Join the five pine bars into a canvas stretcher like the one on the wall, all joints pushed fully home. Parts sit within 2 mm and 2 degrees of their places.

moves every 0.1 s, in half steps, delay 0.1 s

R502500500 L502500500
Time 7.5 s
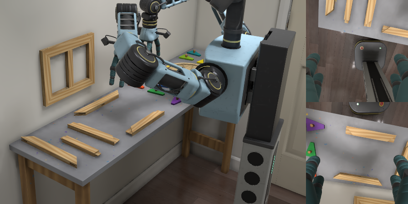C527 R503671696500600500461500408112t519434631i519566631m481566631r481434631e569605732 L484658617501600500539500592112t519566631i519434631m481434631r481566631e496617543

B503504497
B509513490
L500500498 B518525481
B526536473
B531543468
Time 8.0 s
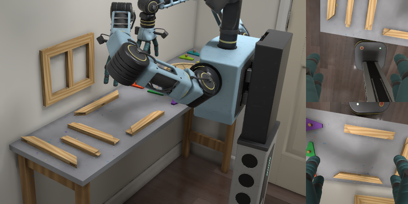C527 R499671695500600500457500410112t519434631i519566631m481566631r481434631e567605729 L477657617500600500543500590112t519566631i519434631m481434631r481566631e488617542

B534547465
B534546465
B530542467
B524533474
B517523482
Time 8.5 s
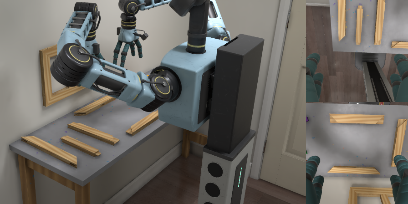C527 R481671690501600500446500416112t519434631i519566631m481566631r481434631e554605717 L449658616501600500554500584112t519566631i519434631m481434631r481566631e452617541

B508511492
hold
hold
hold
hold
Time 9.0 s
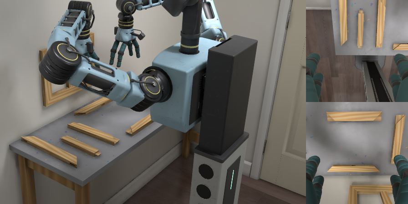C527 R480671690500600500444500417112t519434631i519566631m481566631r481434631e551605714 L446657617500600500556500583112t519566631i519434631m481434631r481566631e443617541

hold
hold
R504498499
hold
hold
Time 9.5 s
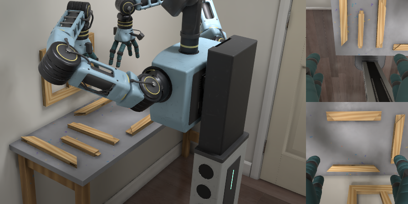C527 R479671690500600500444500417112t519434631i519566631m481566631r481434631e551605714 L445658616501600500556500583112t519566631i519434631m481434631r481566631e443617541

hold
hold
R497510503500490500500
R494522508500478500500
R486544518500458500500
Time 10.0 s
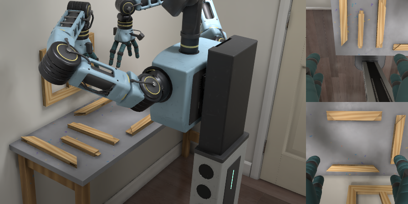C527 R478672691500600500447500415112t519434631i519566631m481566631r481434631e551605714 L445658616501600500556500583112t519566631i519434631m481434631r481566631e443617541

R475564526500440502500
R467588534500422502500
R462606540500408500500
R458618542500400500500
R458624542500396502500
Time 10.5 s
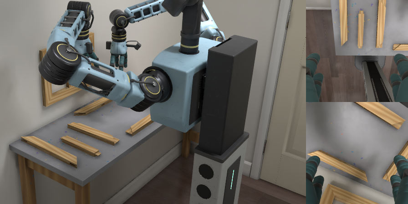C527 R471690698501600499499499400112t519434631i519566631m481566631r481434631e544614718 L445658616501600500556500583112t519566631i519434631m481434631r481566631e443617541

R458628542501396504500e451574509
R460626542501400504500e451574503
R465614537500412502500
R470598531502426502500
R478572521501446504500
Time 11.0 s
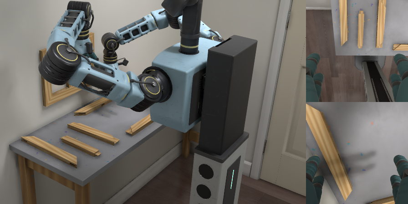C527 R462717707501600499568498426112t519434631i519566631m481566631r481434631e532631720 L445658616501600500556500583112t519566631i519434631m481434631r481566631e443617541

R487546515501464504500
R494522508
R499508504502494502500
hold
hold
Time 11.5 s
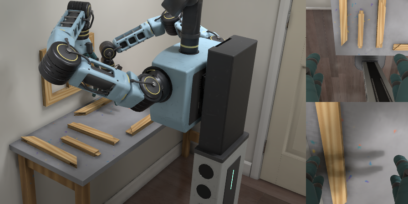C527 R460725710500600500582500442112t519434631i519566631m481566631r481434631e529638720 L445658616501600500556500583112t519566631i519434631m481434631r481566631e443617541

hold
hold
hold
R503498497
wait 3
R497512505
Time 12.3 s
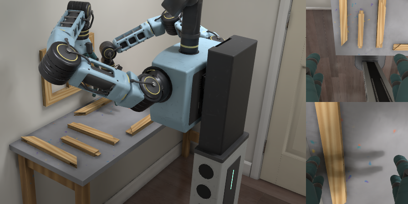C527 R460725709500600500582500442112t519434631i519566631m481566631r481434631e529638720 L445658616501600500556500583112t519566631i519434631m481434631r481566631e443617541

R492524510500498500500
R492532508
R495530505
R500526500
R505520497
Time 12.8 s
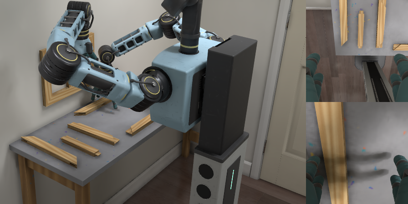C527 R458731711500600500582500443112t519434631i519566631m481566631r481434631e527641719 L445658616501600500556500583112t519566631i519434631m481434631r481566631e443617541

R516512490
R525504486
R531500483
R530498481
R530498481
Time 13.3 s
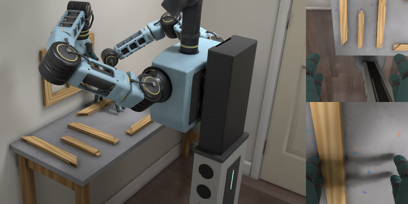C527 R462733708500600500582500443112t519434631i519566631m481566631r481434631e528642720 L445658616501600500556500583112t519566631i519434631m481434631r481566631e443617541

R527494482
R523484484e519500512
R516470490
R511460495
R506458499
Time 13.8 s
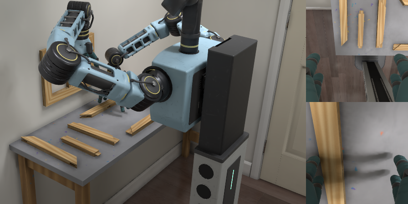C527 R467730705500600500582500443112t519434631i519566631m481566631r481434631e533640722 L445658616501600500556500583112t519566631i519434631m481434631r481566631e443617541

R502470500
hold
hold
hold
hold
L504516509t500494500i500506500m500506500r500494500
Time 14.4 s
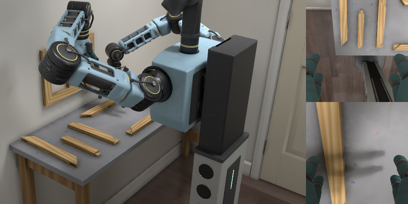C527 R467725705500600500582500443112t519434631i519566631m481566631r481434631e534638723 L445658616501600500556500583112t519566631i519434631m481434631r481566631e443617541

L505538521t500488500i500512500m500512500r500488500
L507572539500498500500t500488500i500512500m500512500r500488500
L508600554t500489500i500511500m500511500r500489500
L510620563t500489500i500511500m500511500r500489500
L511630567502498502500t500489500i500511500m500511500r500489500e473522572
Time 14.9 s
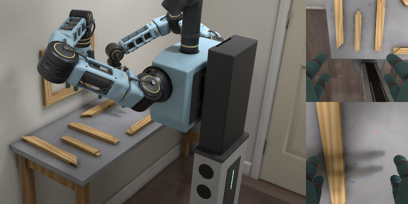C527 R467725705500600500582500443112t519434631i519566631m481566631r481434631e534638723 L446669623501600499555500583090t519553631i519446631m481446631r481554631e440619547

L511632567502498502500t500489500i500511500m500511500r500489500e477522577
L511634567t500489500i500511500m500511500r500489500
L511634565502498502500t500498500i500503500m500503500r500497500
L511634565t500488498i500518498m500518498r500482498
L510630563504498501500t500497500i500505500m500505500r500495500
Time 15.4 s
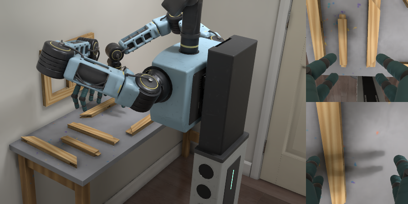C527 R467725705500600500582500443112t519434631i519566631m481566631r481434631e534638723 L448699638501600499554501584060t519537631i519461631m481461631r481539631e435625565

L510622559504498501500t500495499i500507499m500507499r500493499
L508598545t500503500i500497500m500497500r500503500e501546567
L505570532502498502500t500502500
R502498498 L504536516
hold
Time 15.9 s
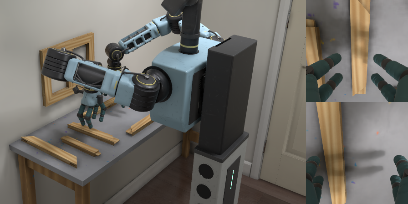C527 R467725705500600500582500443112t519434631i519566631m481566631r481434631e534638723 L450724650500600499553501585050t519534631i519467631m481467631r481533631e434636582

hold
hold
hold
hold
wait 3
L502510498
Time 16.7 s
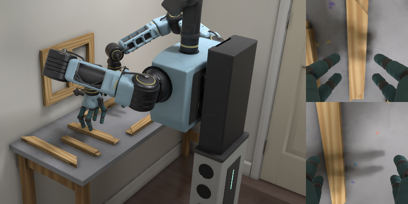C527 R467725705500600500582500443112t519434631i519566631m481566631r481434631e534638723 L450726651500600500552500585052t519534631i519466631m481466631r481534631e434637583

L502522500
L502536500
L502540498
L502538498
L502530498
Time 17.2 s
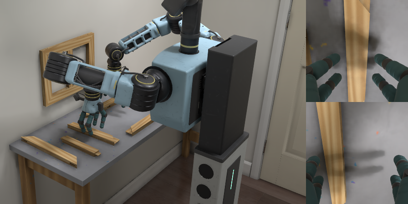C527 R467725705500600500582500443112t519434631i519566631m481566631r481434631e534638723 L450732651500600500552500585052t519534631i519466631m481466631r481534631e434640585

L502518498
hold
L502502500
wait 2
Lt500494500i500506500m500506500r500494500
Lt500488500i500512500m500512500r500488500
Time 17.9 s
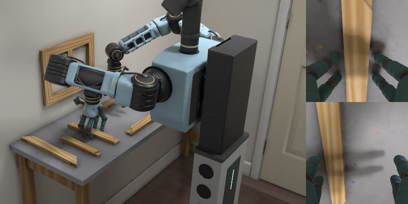C527 R467725705500600500582500443112t519434631i519566631m481566631r481434631e534638723 L450735651500600500552500585052t519534631i519466631m481466631r481534631e435642586

Lt500488500i500512500m500512500r500488500
Lt500493499i500511498m500511498r500489498
Lt500485495i500524492m500524492r500477492
Lt500477490i500536482m500536482r500465483
Lt500476489i500537481m500536481r500464481
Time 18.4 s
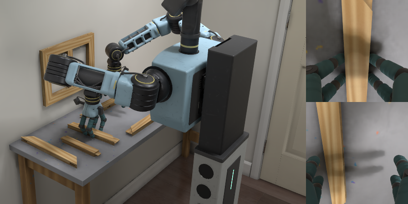C527 R467725705500600500582500443112t519434631i519566631m481566631r481434631e534638723 L450735651500600500552500585031t519523631i519476631m481476631r481524631e435642586

Lt500477491i500536482m500535482r500465483
Lt500478491i500535482
Li500536482
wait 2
L502478498
L503454493
L511432475500502500500
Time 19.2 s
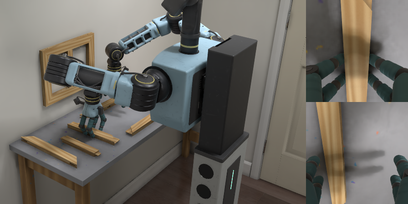C527 R467725705500600500582500443112t519434631i519566631m481566631r481434631e534638723 L450735651500600500552500585029t519522630i519477631m481477631r481523630e434642586

L520426452500504500500
L530460425500508500500
L533504412500508500500e495484442
L527546432e495508470
L514564464e496524501
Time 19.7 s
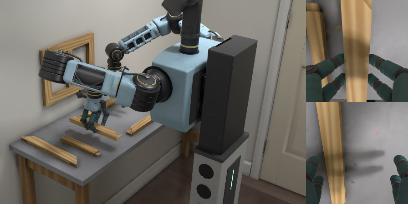C527 R467725705500600500582500443112t519434631i519566631m481566631r481434631e534638723 L454724639499600501555500583029t519522630i519477631m481477631r481523630e433634574

L506558488e494534512
L502542498e497524513
L502520498500502500500
L503508497
hold
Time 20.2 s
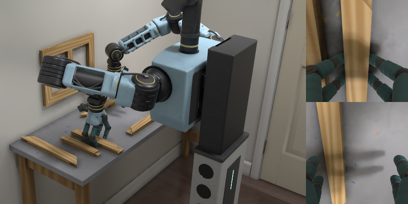C527 R467725705500600500582500443112t519434631i519566631m481566631r481434631e534638723 L456736635500600500556500583029t519522630i519477631m481477631r481523630e432639575

hold
hold
R501498506t500506500i500494500m500494500r500506500 L502498500t500484494i500528488m500528488r500473489
R503498512t500512500i500488500m500488500r500512500 L502496500t500494498i500510497m500510497r500490497
R503496524t500512500r500512500 Lt500501500i500499500m500499500r500501500
R504496536t500511500i500489500m500489500r500511500 L500494500t500503500i500497500m500497500r500503500
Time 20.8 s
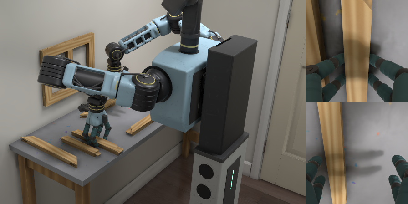C527 R467725706500600500582500443104t519440631i519561632m481560632r481439631e535638723 L456735635500600500557500582030t519523630i519477631m481477631r481523630e432639575

R503496551t500511500i500489500m500489500r500511500 L500486498t500504500i500495500m500495500r500505500
R504496561t500511500i500489500m500489500r500511500 L501476496
R505498565500502500500t500511500i500489500m500489500r500511500 L497456488t500502500i500497500m500497500
R504500563t500511500i500489500m500490500r500511500 L490440476t500502501i500498500m500498500r500502500
R504502552t500504500i500490500m500490500r500510500 L479450445t500502501r500502500
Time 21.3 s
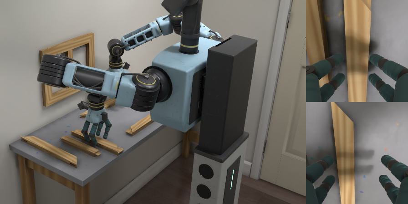C527 R468725717500600500582500443070t519458631i519544632m481544632r481456631e538639725 L456731634500600500557500582040t519527630i519471631m481471631r481528631e432637573

R504502542t500504500i500496500m500496500r500504500 L469474421t500502501
R502500528t500501500i500500499m500500499r500500499 L470494423m500499500e505518405
R502500518t500508499i500491499m500491499r500509499 L478502441t500501500e505524433
Rt500501500i500499500m500499500r500501500 L488504468
Rt500508498i500487498m500487498r500513498
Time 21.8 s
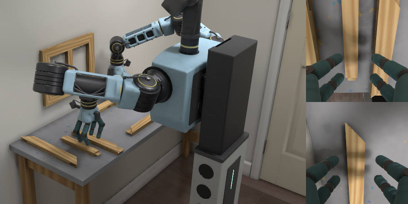C527 R468725726500600500582499442054t519466631i519536631m481536631r481464631e539641726 L450725621500600501557499582043t519530631i519470631m481470631r481530630e433636554

Rt500498500i500502500m500501500r500498500 L501500496i500499500
Rm500502500
Rr500495501
R502500498 L502502500
R500510498t500499500 L502512500e497516505
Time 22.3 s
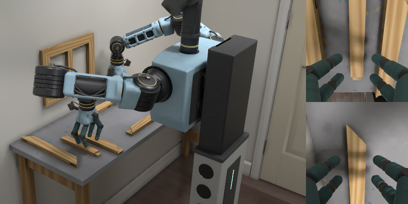C527 R468725727500600500582500442051t519466631i519533631m481533631r481466631e539641726 L449725619500600500557500582044t519530631i519470631m481470631r481530630e433637552

R500524498 L500524500498502500500e495530503
R500536498 L500534498
R500540498 L500540498
R502538498 L502538500
R502532500 L504532499
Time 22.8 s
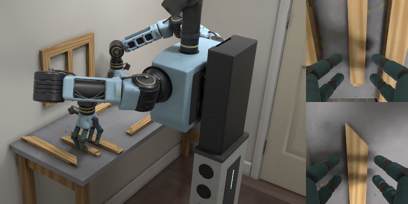C527 R468731727500600500582499442053t519466631i519534631m481534631r481466631e538644725 L449731619500600499558501582044t519530631i519470631m481470631r481530630e432642553

L502520500
R502508498
R502500498
hold
hold
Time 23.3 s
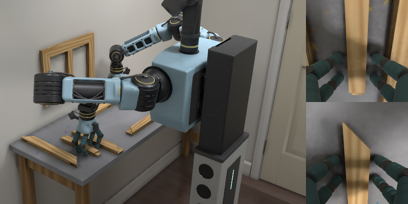C527 R468735727500600500582500442053t519466631i519534631m481534631r481466631e537646725 L449736619500600499558501582044t519530631i519470631m481470631r481530630e432644555

R502498500t500506500i500494500m500494500r500506500 Lt500494500i500506500m500506500r500495500
Rt500512500i500488500m500488500r500512500 Lt500488500i500512500m500512500r500489500
Rt500512500i500488500r500512500 Lt500488500r500489500
Rt500504499i500494499m500494499r500507499 Lt500497499i500505499m500505499r500496499
Rt500511496i500482494m500481494r500519494 Lt500490496i500517494m500517494r500484495
Rt500520492i500469486m500468486r500531486 Lt500480491i500530485m500530485r500471486
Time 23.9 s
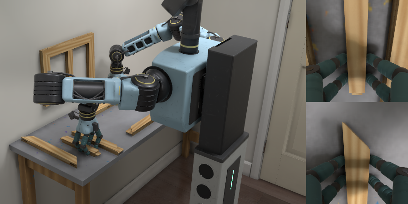C527 R468735727500600500582500442033t519475631i519525631m481525631r481476631e537646725 L449736619500600499558501582026t519521631i519479631m481479631r481521630e432644555

Rt500526489i500462481m500462480r500538480 Lt500474488i500537479m500537479r500463479
Ri500463481m500462480
Rr500537480 Lt500476489r500465480
Lr500465480
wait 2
R502480500 L502478498
R499458496 L505454503
R487432478 L516430525
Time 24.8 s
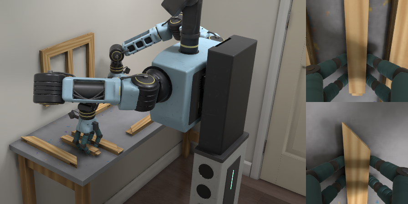C527 R468734727500600500582500442029t519478630i519523630m481523630r481477630e537645725 L449734619500600499558501582021t519518630i519481630m481481630r481519630e432643554

R473422455e483464488 L531424554
R450436425500498500500e454468471 L547440590
R432462403 L560468618
R421488387 L569494632e511498655
R420504383500498500500 L571512629e522512651
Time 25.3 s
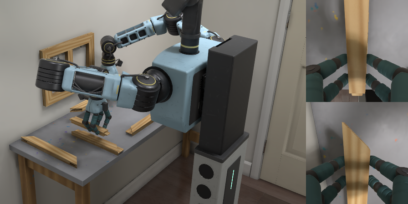C527 R458721713500600500582500443029t519478630i519523630m481523630r481477630e531639721 L458721636499600499558501582021t519518630i519481630m481481630r481519630e432638567

R428522391 L558538600
R442540409498498502500 L538560565
R464558443498498502500 L519568530
R484566473 L505562513
R496556493 L495542505
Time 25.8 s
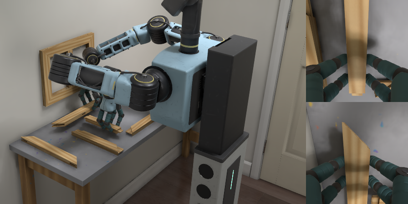C527 R444729694501600500583499444029t519478630i519523630m481523630r481477630e514644708 L468732654500600499558501582021t519518630i519481630m481482630r481519630e437644592

R502538500 L489522507
hold
hold
hold
hold
L498500500500498500500
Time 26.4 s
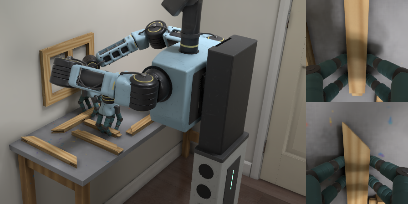C527 R444736693500600500583500444029t519478630i519523630m481523630r481478630e513649707 L466736655500600499558501582021t519518630i519481630m481482630r481519630e437647593

hold
L495500503
L493500506
R502500498500496500500 L489500507
R502500498500492500500 L489500507
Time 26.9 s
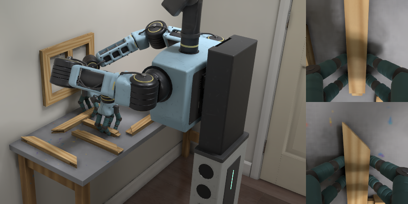C527 R444736693500600500583500444029t519478630i519523630m481523630r481477630e513649707 L465736656500600499557501582021t519518630i519481630m481482630r481519630e437647593

R502500498500490500500 L487500507
R502500500502490500500 L489500507
R504500499502498500500 L495500503
R503500497500504500500 L502500498
R503500497500506500500
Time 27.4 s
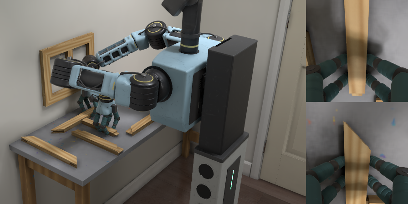C527 R443736694500600500585500447029t519478630i519523630m481522630r481477631e513650706 L464736657500600499557501582021t519518630i519481630m481481630r481519630e437648594

hold
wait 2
R504498499t500512496i500480492m500480492r500521492
R504496499t500499500i500499500m500501500r500501500
R502494500t500498500i500502500m500502500r500498500
R502490500t500496500i500504500m500504500r500496500
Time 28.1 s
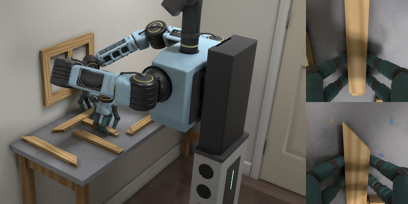C527 R444736693500600500584500446031t519476630i519524630m481523630r481476631e513649707 L464736657500600499557501582021t519518630i519481630m481481630r481519630e437647594

R504474499t500495500i500506500m500507500r500494500
R512458497t500494501i500506500m500507500r500494500
R540446495t500496501r500496500
R576444491 L498500500
R612454487500502498500 L484500510
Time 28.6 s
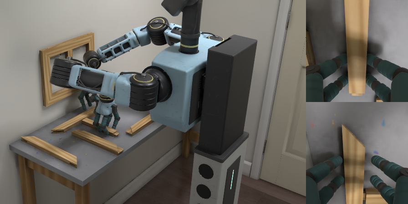C527 R446729693500600500584500446045t519469631i519530630m481531631r481469631e515645709 L464736657500600499557501582021t519518630i519481630m481481630r481519630e437647593

R634470484 L466500522
R642484476e583456551 L445500537
R644494467e582464543 L433500546
R640502456500502498500e571474533 L438500541500498500500
R635508446e562496529 L448500532
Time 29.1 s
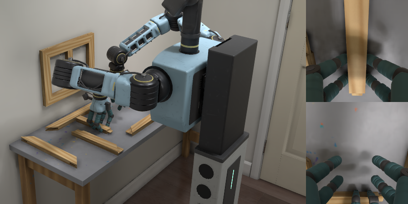C527 R474723689499600501583501445046t519469631i519531630m481532631r481468631e534633722 L455736663500600499557501582021t519518630i519481630m481481630r481519630e438649595

R624512443e549514524 L466500520
R606512445 L476500514
R576508458 L484500510
R547506473 L484500510
L487500507
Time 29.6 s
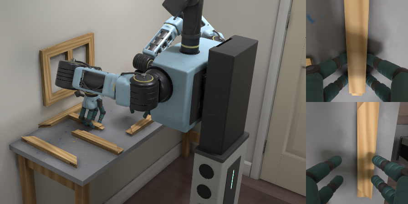C527 R499725677499600501583501444046t519469631i519531630m481532631r481468631e544633726 L448736668500600499556501583021t519518630i519481630m481481630r481519630e440651598

R507502496
L492500502
L496500501
hold
R500500498
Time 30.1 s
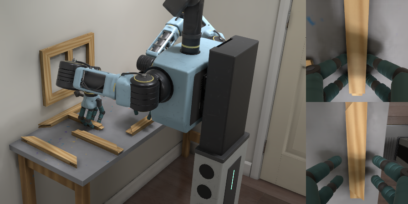C527 R502725676500600501583500444046t519469631i519531630m481532631r481468631e545634727 L447736668500600499556501583021t518518630i519481630m481481630r481519630e440652599

hold
hold
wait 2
R498502500
hold
hold
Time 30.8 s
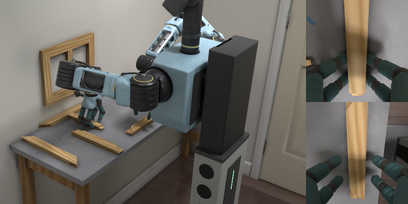C527 R502725676500600500583500444046t519469631i519531630m481532631r481468631e545634727 L447736668500600499556501583021t518518630i519481630m481481630r481519630e440652599

R500500498
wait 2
L496500499500502502500
hold
L494500499
L492500502
hold
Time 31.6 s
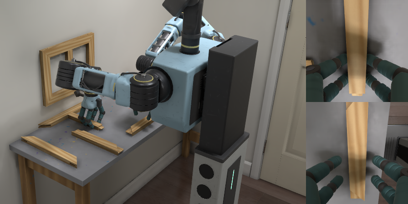C527 R502726676500600500583500444046t519469631i519531630m481532631r481468631e545634727 L447736668500600499557501582021t518518630i519481630m481482630r481519630e440651598

hold
L496500499
L500500498
L501500496
hold
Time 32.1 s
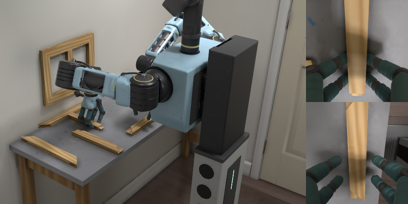C527 R502726676500600500583500444046t519469631i519531630m481532631r481468631e545634727 L447736668500600499557501582021t518518630i519481630m481481630r481519630e440651598

hold
hold
Rt500497500i500503500m500503500r500497500 L500498498t500488495i500520492m500520492r500480492
L500496498t499500500i500501500m500501500r500501500
Lt500502500i500498500m500498500r500502500
L502492498t500504500i500496500m500496500r500504500
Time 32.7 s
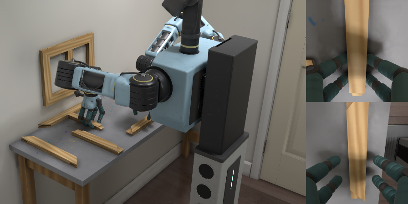C527 R502726676500600500583500444051t519466631i519533630m481534631r481466631e545634727 L447736668500600499557501582024t518520630i519480630m481480630r481521630e439651598

L502480498t500510500i500489500m500489500r500510500
L505466493t500514500i500486500m500486500r500513500
L512450471t500510501i500490501r500510501
L520440442m500494501
L532450406
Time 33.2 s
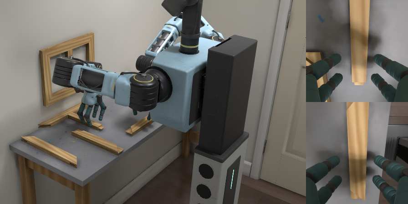C527 R502726676500600500583500444052t519466631i519534630m481534631r481466631e545634727 L448729665499600499557501582051t518534630i519467631m481467630r481533631e438648596

L541472382i500499500e472462404
L544494371500500498500e477474401
L544506377e486480411
R500500500 L535508402e492492430
L526506433
